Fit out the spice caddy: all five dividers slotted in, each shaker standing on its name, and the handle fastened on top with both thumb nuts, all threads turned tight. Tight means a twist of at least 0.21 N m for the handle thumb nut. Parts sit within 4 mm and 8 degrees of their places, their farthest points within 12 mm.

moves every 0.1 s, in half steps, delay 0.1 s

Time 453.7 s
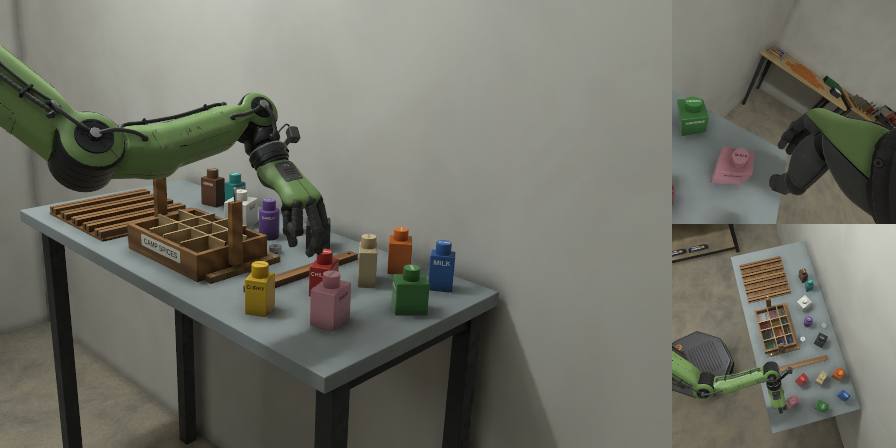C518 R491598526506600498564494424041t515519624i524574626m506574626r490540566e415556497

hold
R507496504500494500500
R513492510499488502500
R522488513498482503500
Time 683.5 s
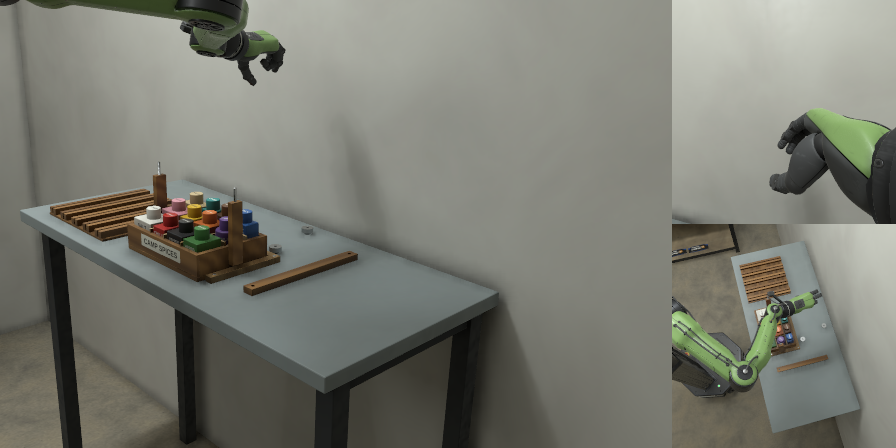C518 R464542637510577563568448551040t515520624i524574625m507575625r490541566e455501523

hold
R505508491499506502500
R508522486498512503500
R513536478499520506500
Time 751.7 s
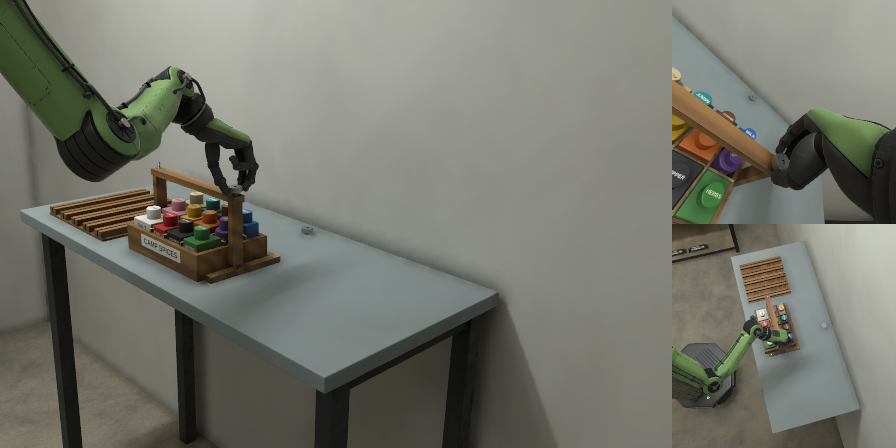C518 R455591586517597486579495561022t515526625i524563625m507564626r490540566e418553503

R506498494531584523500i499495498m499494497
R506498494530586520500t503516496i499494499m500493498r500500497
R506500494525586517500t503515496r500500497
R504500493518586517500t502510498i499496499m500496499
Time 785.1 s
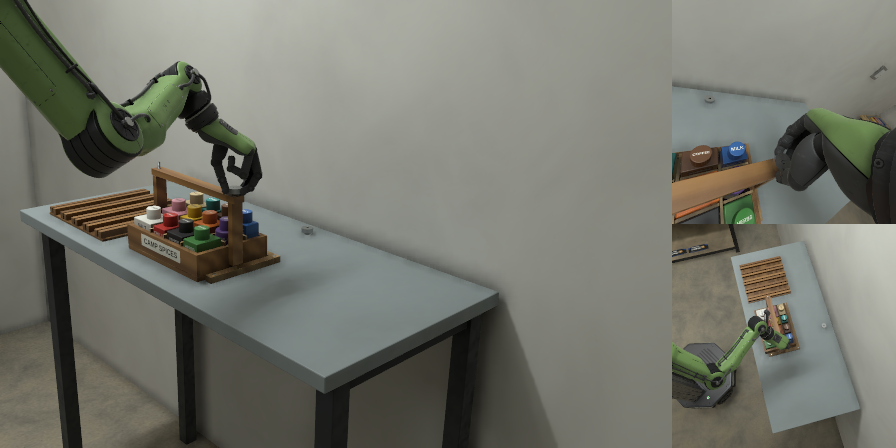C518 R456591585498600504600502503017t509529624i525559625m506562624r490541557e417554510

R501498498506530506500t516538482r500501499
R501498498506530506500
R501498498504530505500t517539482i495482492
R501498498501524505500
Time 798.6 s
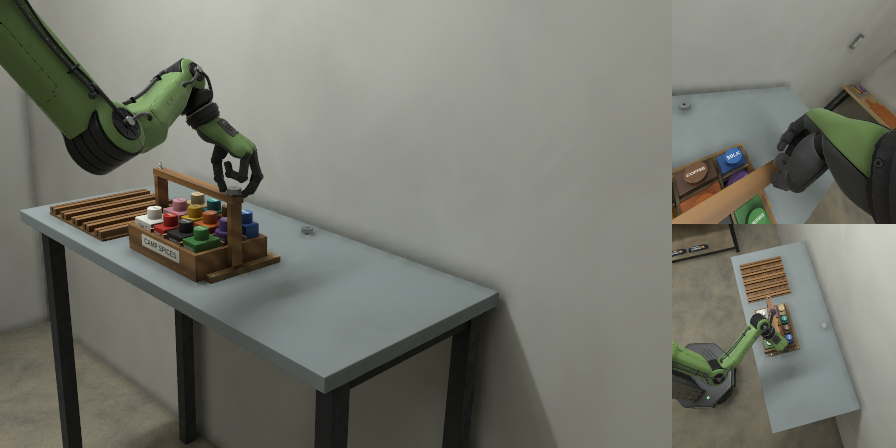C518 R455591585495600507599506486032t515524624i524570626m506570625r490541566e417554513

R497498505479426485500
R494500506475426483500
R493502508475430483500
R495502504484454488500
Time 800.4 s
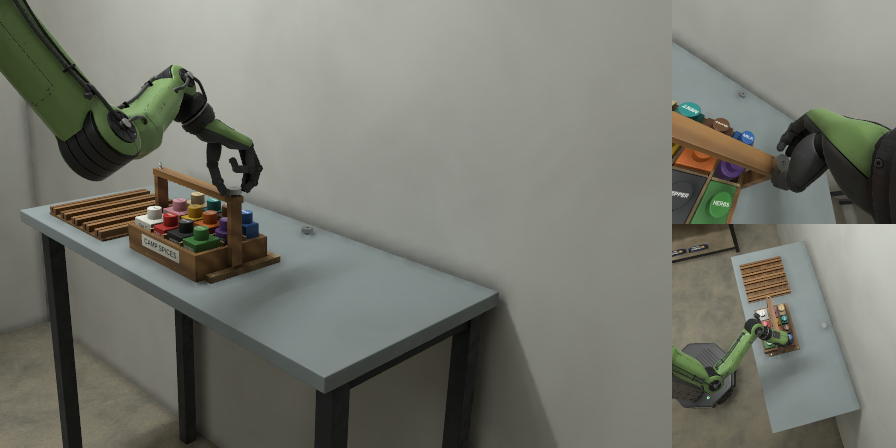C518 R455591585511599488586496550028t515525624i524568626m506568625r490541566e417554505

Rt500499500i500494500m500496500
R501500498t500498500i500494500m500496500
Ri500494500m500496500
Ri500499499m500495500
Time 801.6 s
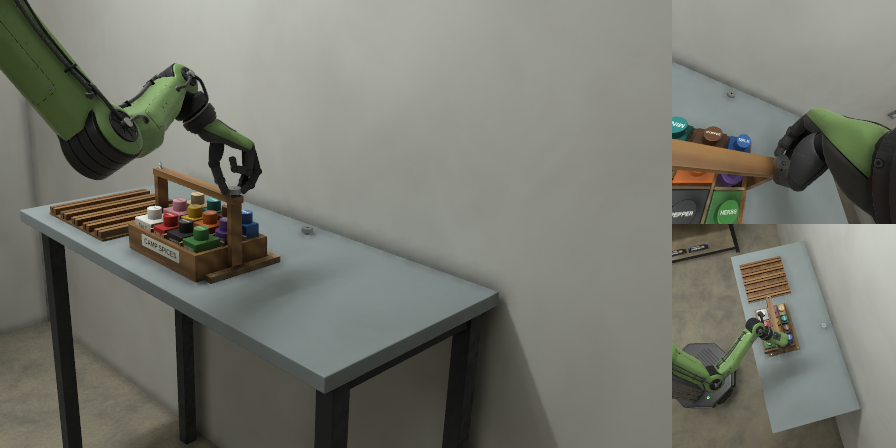C518 R455591585505600494595497532018t512527624i524558625m506562625r490541561e418553506

R501498494510528506500t508537483i496481491m499482491r500500497
R501500494508530507500t509537484m499481491
R501500494508530507500t511537484i497482492r500501497
R500500493508530507500
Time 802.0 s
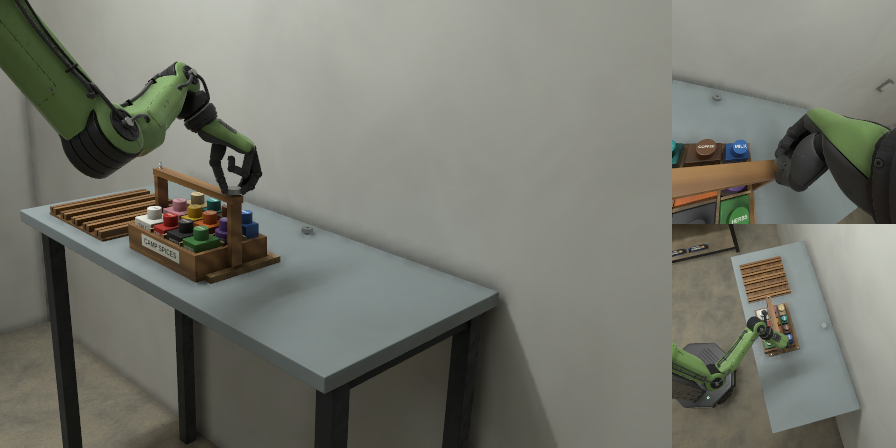C518 R455591585500600500599500513017t509528624i523556625m506562625r490541558e417553508

R501500491509530505500
R501498494507528504500t513536484r500501499
R501498494506528506500
R501498494504530505500t514536484i495482491r499501499
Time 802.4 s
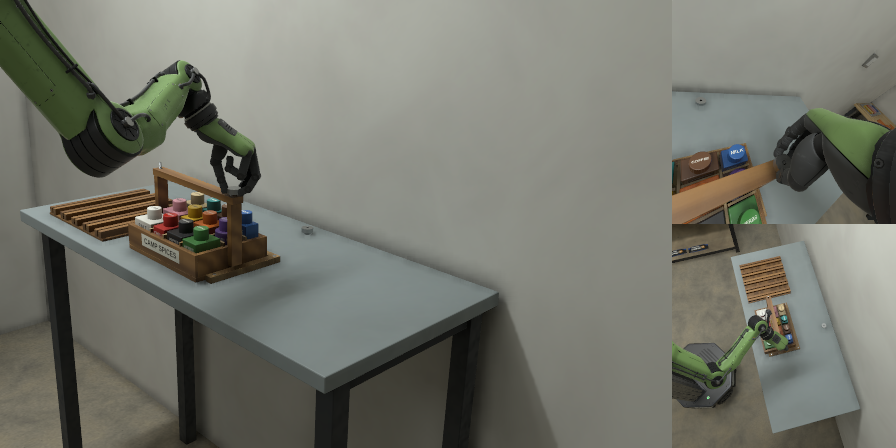C518 R455591585497600506600504494015t508529623i525556625m503561624r490542556e417554510

R501498494503530506500
R500498496503528506500t516536484
R501498498502520504500
Rt517535484i490483492
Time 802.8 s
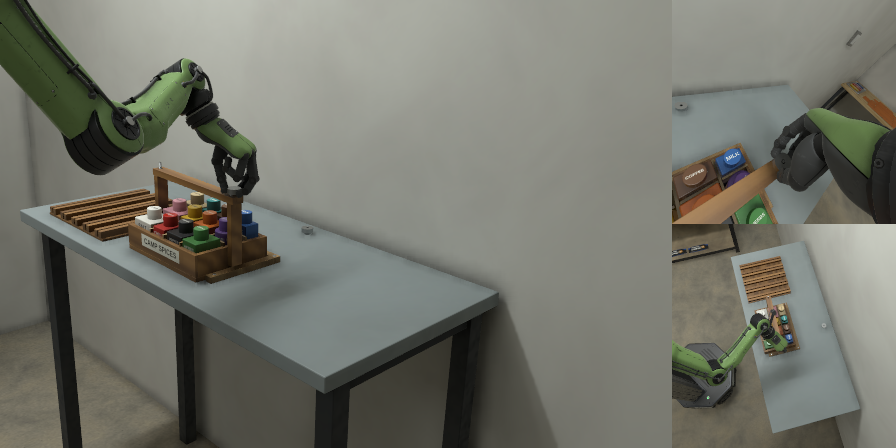C518 R455592584494599510597508476012t508530623i529553624m503561624r489543555e417554513

hold
Rt519536484i490482491
Rt515527490i491486493m502485493
Rt506510498i497495498m501495498
Rt501500500i502500500m500501500
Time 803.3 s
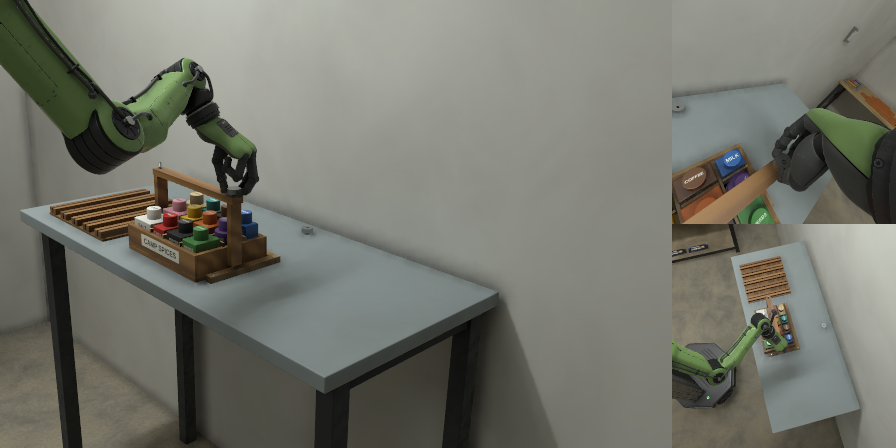C518 R455591585494599510596508474014t507529623i526554625m503561625r489543555e416554514

R500498496t501499500i503501499m499501500
Rt501497500i502503499m499503500
Rt501497500i502503499m499504500
Rt504490500i500516500m501512500r500498505
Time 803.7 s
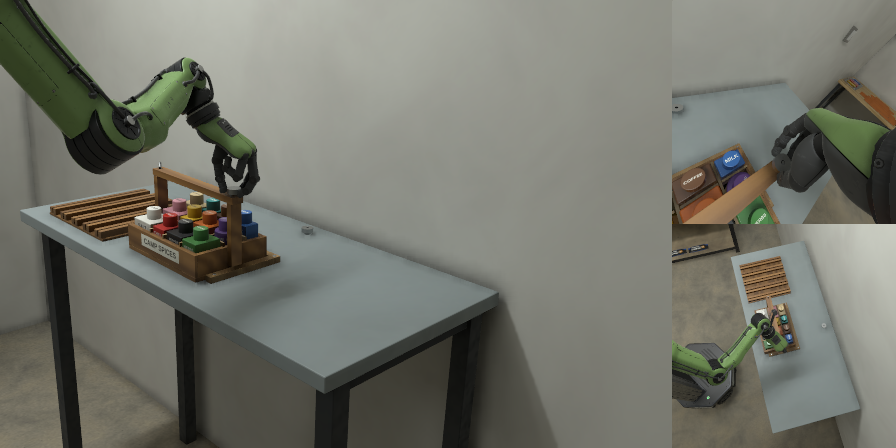C518 R456591584494599510596508473019t507526623i529557624m503563625r489543555e417554514

Rt507490500i497521500m502509500r501499505
Rt506495501i495515501m503506500r501499505
Rt504500501i496505501r500499506
Ri497499501r500499505
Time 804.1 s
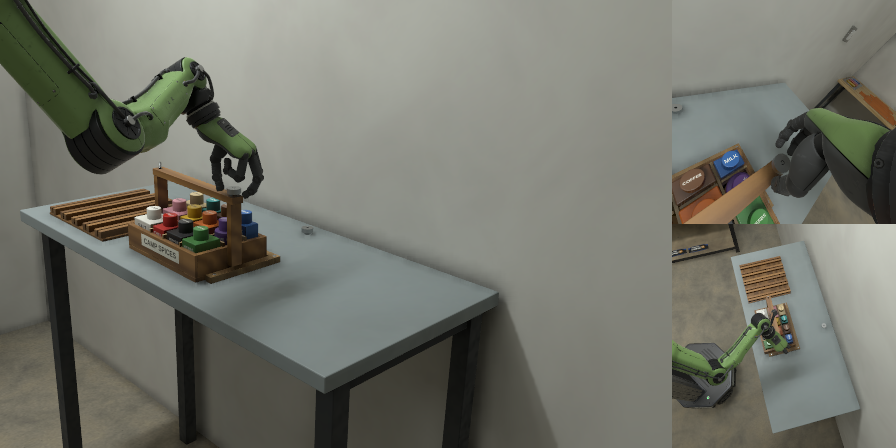C518 R456591584494599510596508473043t513517624i527575624m504574625r490541560e417553514

Rm501500500r500499504
Ri498499500r500500502
hold
hold
Rt501504500i500498500m500499500
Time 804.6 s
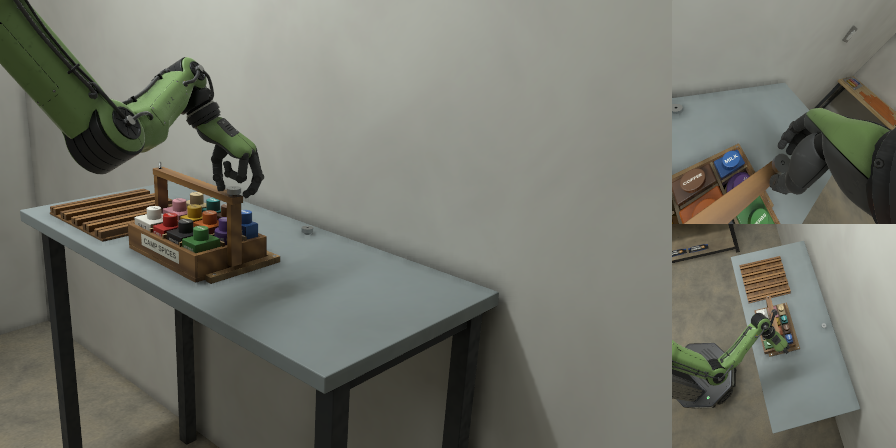C518 R456591584494599510596508473040t514519624i524574625m506574625r490540566e417553514

R500498500t501508499i500496500m500497500r500500499
R500496500t501503500i500499500m500499500r500500501
R500494500t500498500
R500490500r500500501
R500486500
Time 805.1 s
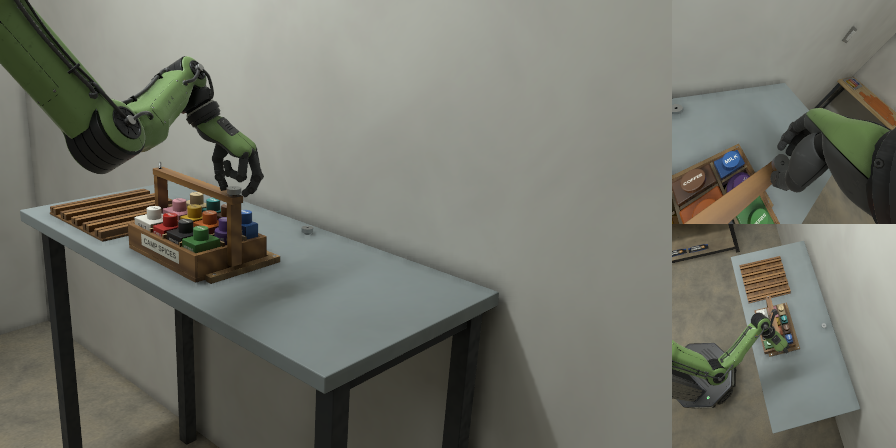C518 R456591584495599510596508473034t515523624i524572625m506572625r490540566e417553514

R500476500499500497500t500499500
R498468499
R498462499
R498464499498500499500
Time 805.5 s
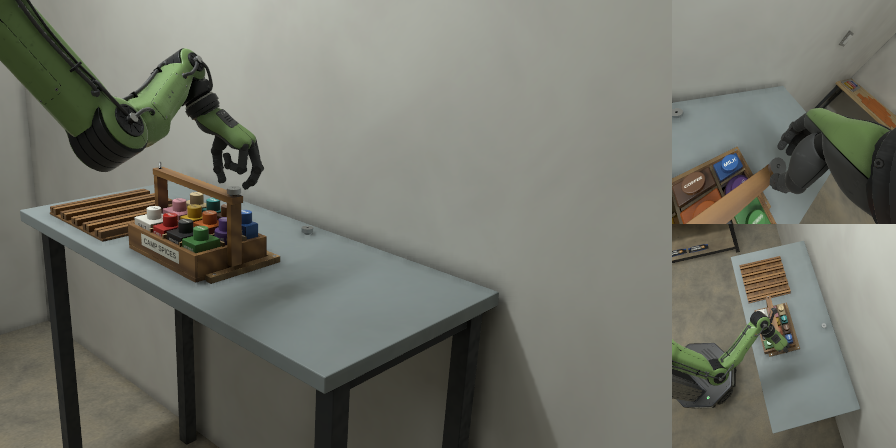C518 R456586584496599510596507473037t515520624i524573625m506573625r490540566e418552515

R499472502498500499500
R500482500
R500492500
hold
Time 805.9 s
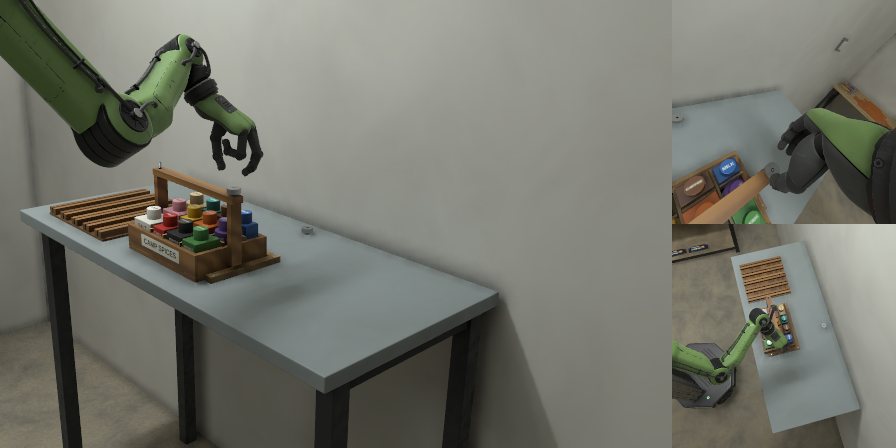C518 R456580584497600509596505473037t515520624i524573625m506573625r490540566e419551516

hold
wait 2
R502484501498500499500
R506470501t500499500i500501500m500502500
R529466503496498495500
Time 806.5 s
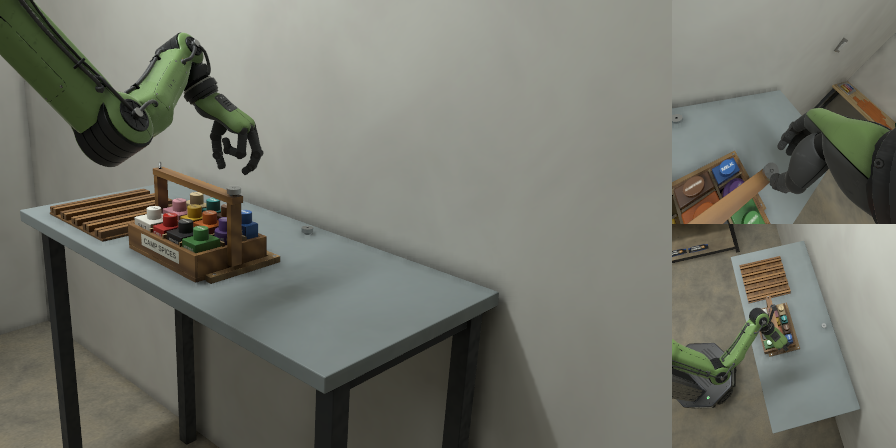C518 R456579584497600508596505473037t515520624i524573625m506573625r490540566e420551517

R553472505492494493500t500498500i500502500
R570488506490492494500
R573502506491490495500m500501500
R561510503493492496500
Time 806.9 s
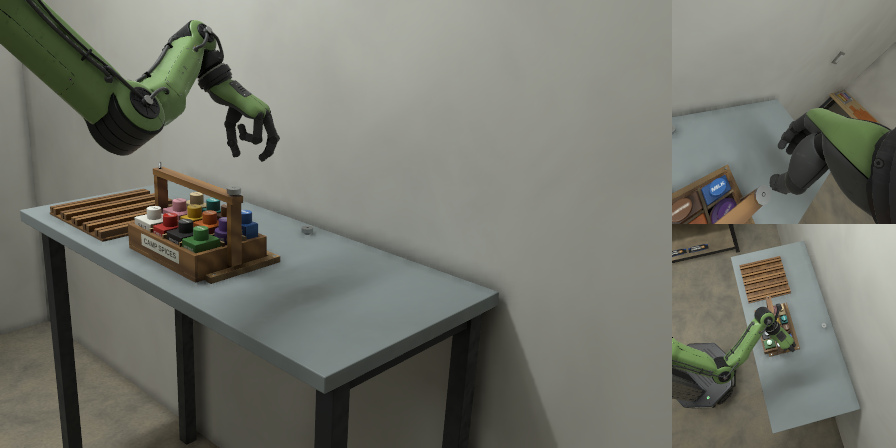C518 R465574585500600503597501476041t515519624i524574625m506574625r490540566e424547520

R541508501495494497500
R522504499
hold
R500498500501500498500
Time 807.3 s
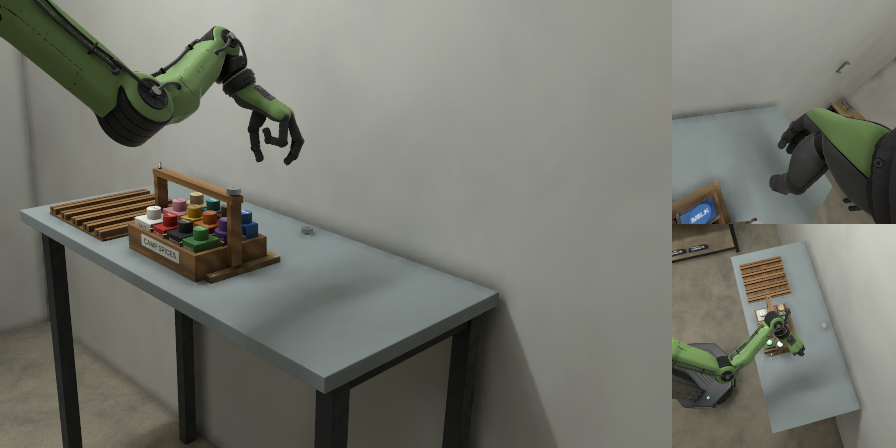C518 R474576585502600499598498480041t515519624i524575625m506575625r490540566e426544521

hold
B501500501
B508500503
B522500508
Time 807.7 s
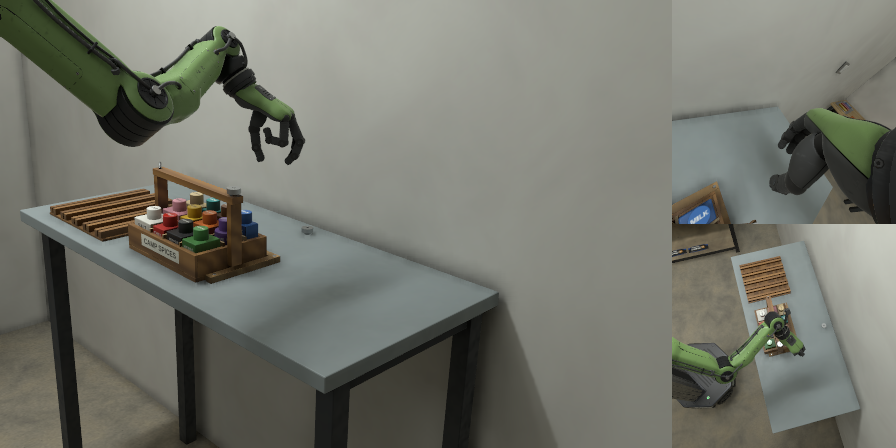C518 R475575585502600500598498480041t515519624i524575625m506575625r490540566e426544521

R500502504 B537500514
B550501521
R501506514 B558502525
B562502525
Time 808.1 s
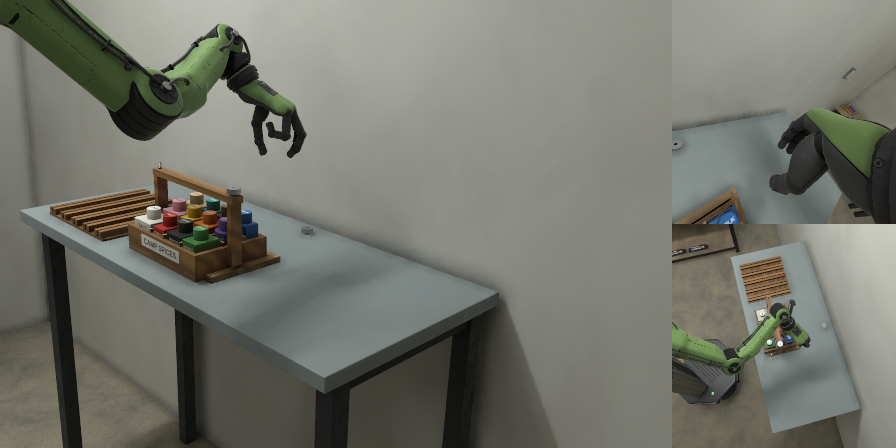C518 R475575602502600500599498483042t515519624i524575625m506575625r490540566e428544537

B561501522
B555501518
B544501516
B531501512
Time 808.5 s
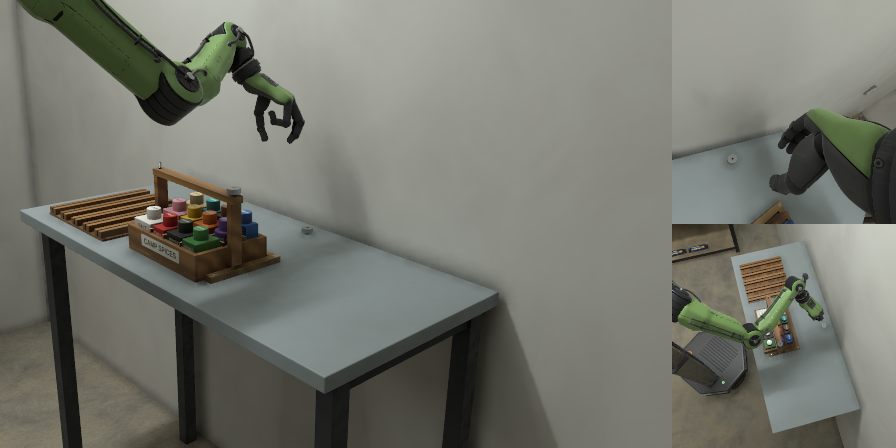C518 R472576637502600500599498490042t515519624i524575625m506575625r490540566e430544568

B515500505
R498496492
hold
hold
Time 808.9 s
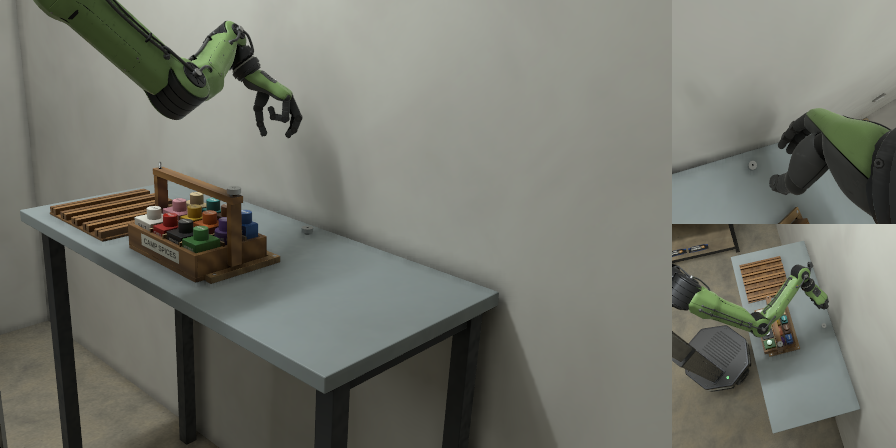C518 R471576649502600500600498492042t515519624i524575625m506575625r490540566e430544578

hold
hold
hold
hold
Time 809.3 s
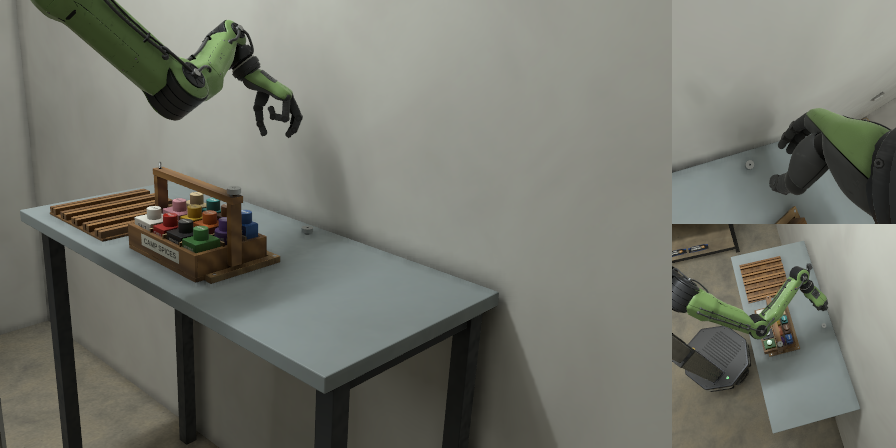C518 R471576648502600500600498492042t515519624i524575625m506575625r490540566e430544578

hold
R499500497
R499512502e500512500
R501528503e500528500
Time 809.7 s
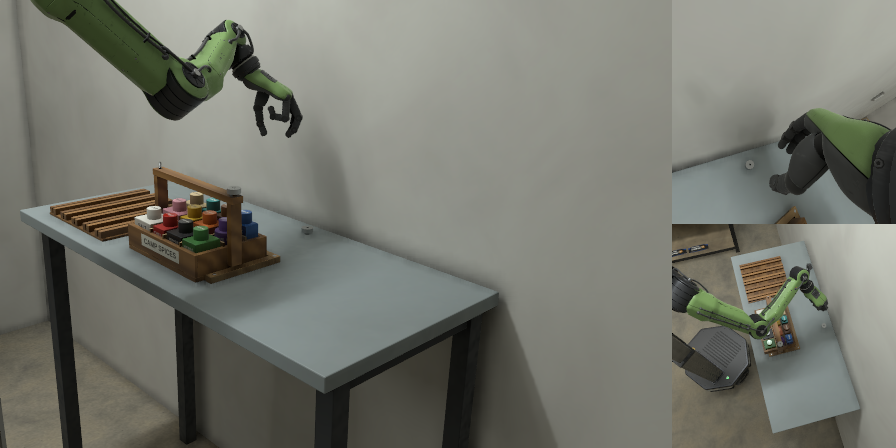C518 R471575647502600500600498492042t515519624i524575625m506575625r490540566e430544578

R499542502e500542500
R500552500e498548499
R500558500e497550498
R500554500e498548499
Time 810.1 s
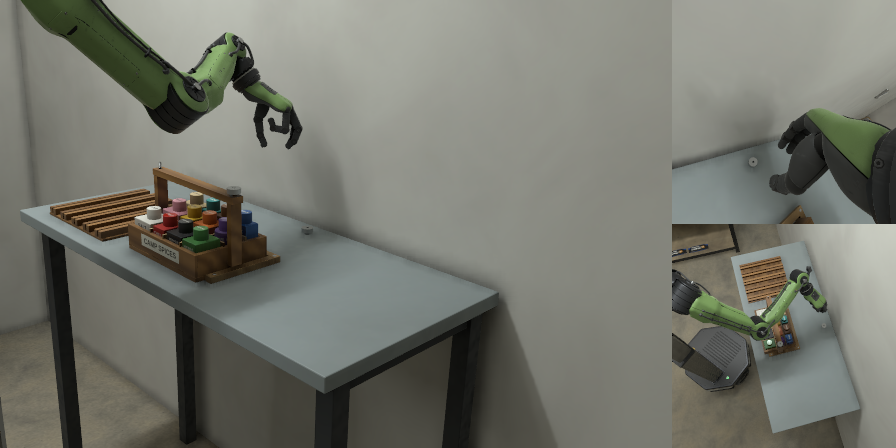C518 R471583648502600500600498492042t515519624i524575625m506575625r490540566e430552578

R497548501e500546500
R497546501e500546500
R500546500e500546500
R500546500e500546500
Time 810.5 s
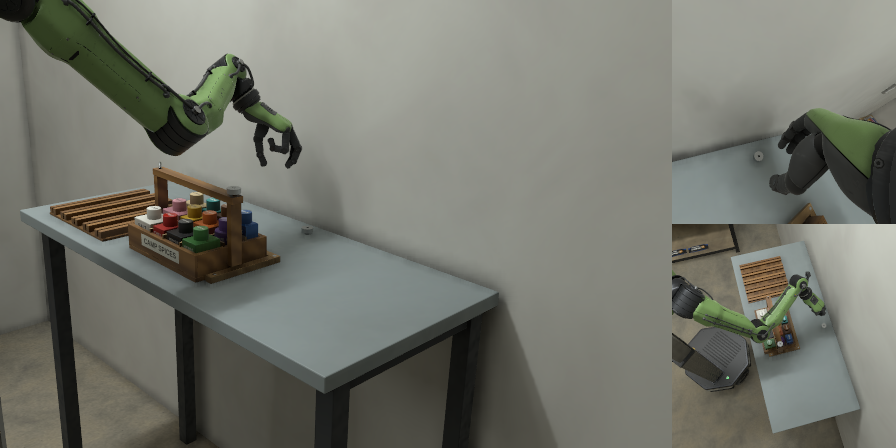C518 R471594648502600500600498492042t515519624i524575625m506575625r490540566e430562577

R500540500e502544501
R499528502e501536503
hold
hold
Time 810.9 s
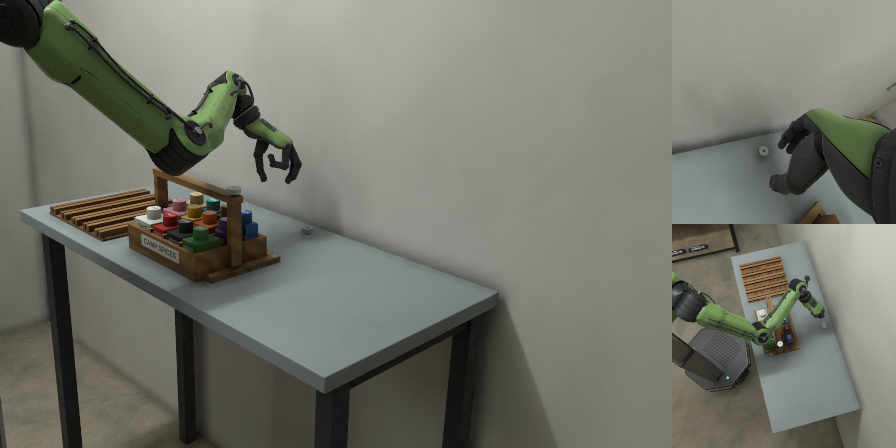C518 R471603648502600500600498492042t515519624i524575625m506575625r490540566e430571578

hold
hold
hold
R511506502498498499500
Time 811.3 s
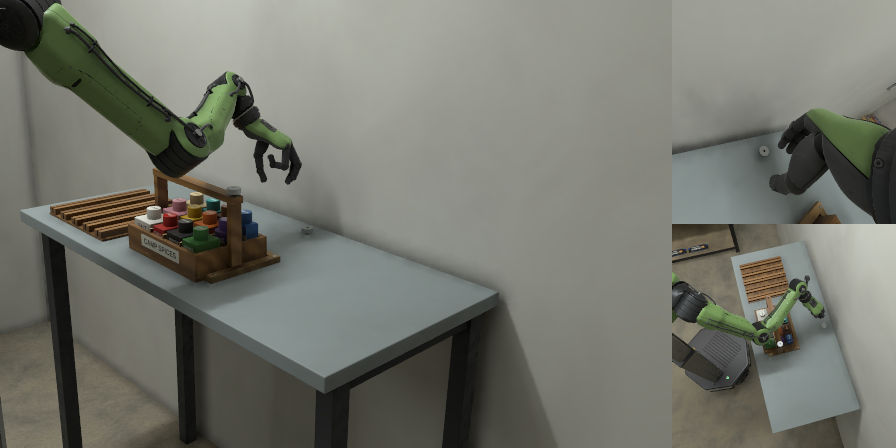C518 R471602648502600500600498492042t515519624i524575625m506575625r490540566e430571578

R524512502498496499500
R539520504497494498500
R553530505497492498500
R564542505497490498500
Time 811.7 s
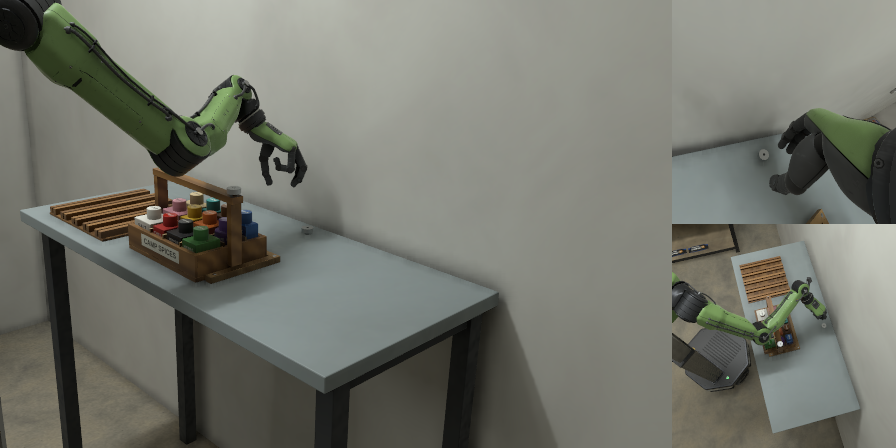C518 R475605648503600499600497494042t515519624i524575625m506575625r490540566e431570578

R565552503498490499500
R553556501500492500500
R533558499502494501500
R515548497
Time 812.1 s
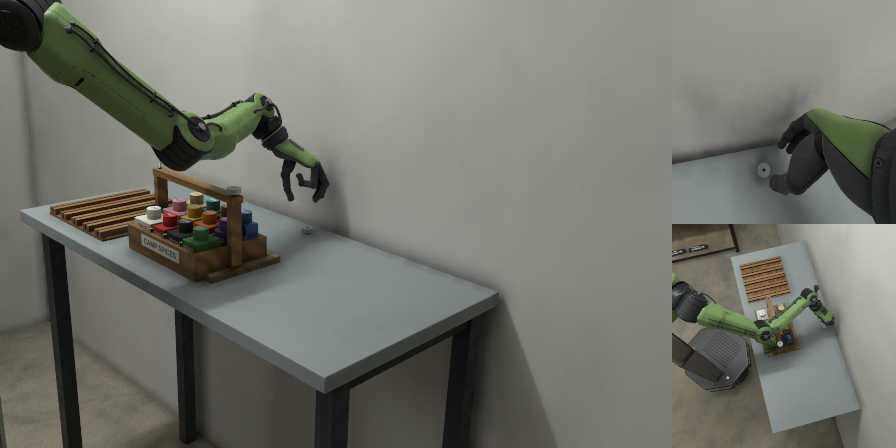C518 R488615649503600497600497501042t515519624i524575625m506575625r490540566e432569581

R504536498503496499500
R499520497
hold
R500500500500500500500
